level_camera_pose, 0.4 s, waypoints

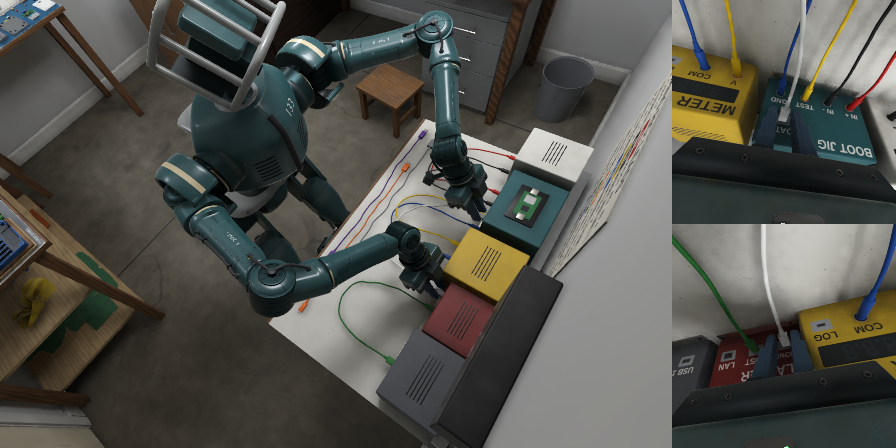R 106 935 317, 38 88 -28, 60 0 80, 19. L 228 885 498, 39 88 -28, 59 0 81, 19. Base. Camera 982, -14 86 48, 99 15 0
R527734329538588472560500580019 L557721374539588472559500581019 B500500500

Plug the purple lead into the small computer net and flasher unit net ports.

R520722333535589470565500576019 L552712381541588475552500585019
